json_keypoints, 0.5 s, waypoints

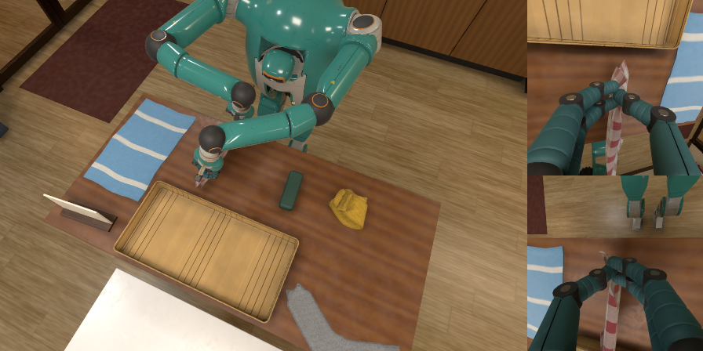R 330 -70 969, -28 -26 -92, -9 97 -25, 0, tips 0 -7 144, 12 -1 146, -12 3 146. L 572 -70 969, 2 -25 -97, 1 -97 25, 0, tips 0 6 144, 12 -3 146, -12 -2 145. Base. Camera 913 292 1878, -40 -18 -90, -42 91 0
{"right": {"points": [363.1, -38.4, 1079.7, 330.6, -79.5, 971.2, 328.8, -60.2, 966.3], "thumb": [0.0, -7.3, 144.3], "index": [11.5, -1.0, 145.7], "middle": [-11.5, 2.8, 145.8]}, "left": {"points": [569.4, -40.4, 1084.8, 571.7, -79.9, 971.1, 571.4, -60.6, 966.1], "thumb": [0.0, 5.7, 144.0], "index": [11.5, -3.4, 146.3], "middle": [-11.5, -1.6, 145.4]}, "base": [0.0, 0.0, 0.000]}

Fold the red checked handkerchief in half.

{"right": {"points": [347.8, 49.6, 1009.1, 329.1, -17.9, 911.1, 327.1, -0.4, 901.5], "thumb": [0.0, 17.9, 128.6], "index": [11.5, -20.4, 134.2], "middle": [-11.5, -16.9, 134.9]}, "left": {"points": [568.2, 48.7, 1009.9, 571.1, -17.0, 909.1, 570.9, 0.6, 899.6], "thumb": [0.0, -19.3, 128.3], "index": [11.5, 18.4, 133.7], "middle": [-11.5, 17.8, 133.8]}, "base": [0.0, -0.1, 0.000]}
